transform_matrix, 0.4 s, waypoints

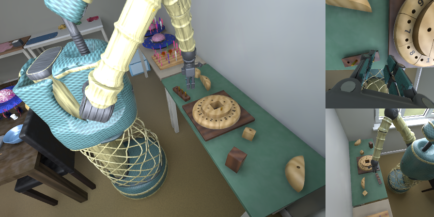R 562 61 139, 0 -1 -100, -14 -99 1, 34. Base. Camera 335 -764 803, 1 71 -71, 97 -17 -15
matrix: 0.991 -0.135 0.004 0.562 -0.135 -0.991 -0.007 0.061 0.005 0.006 -1.000 0.139; gripper: 0.034
base: 0.000 0.000 0.000

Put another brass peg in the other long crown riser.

matrix: 0.988 -0.152 0.006 0.551 -0.152 -0.988 0.002 0.079 0.006 -0.003 -1.000 0.116
